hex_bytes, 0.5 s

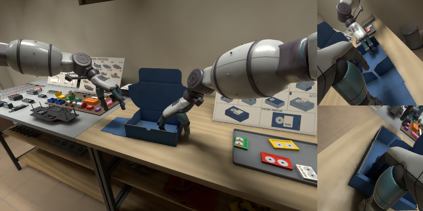R 59 400 540, 10 99 -5, -94 11 34, 78, tips 22 13 155, 30 111 155, 6 113 154. L -230 319 663, 18 98 -5, -93 19 33, 56, tips 22 -5 153, 22 -108 155, 9 -54 93. Base. Camera 1279, -2 43 90, 100 4 0

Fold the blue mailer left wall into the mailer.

8077FB80A80080080023580080080080180B80280082A80C7DA96391E8248137FA9E68017B58008018517AD8008008008007FE7FD
